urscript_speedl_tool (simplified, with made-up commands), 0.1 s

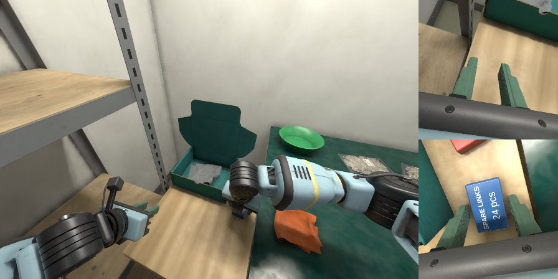R 109 504 290, 11 97 21, 88 0 -47, 54. L -176 424 241, 21 70 68, 96 0 -29, 30. Base. Head -8 36. Camera 525, 0 59 81, 100 0 0

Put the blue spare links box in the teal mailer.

right: speedl(in_tool([0.000, 0.000, 0.000, 0.00, 0.00, 0.00]), a=5)
right: rq_move(137)
left: speedl(in_tool([0.000, 0.000, 0.000, 0.00, 0.00, 0.00]), a=5)
left: rq_move(186)
set_base([0.000, 0.000, 0.00])
set_head([0.00, 0.00])
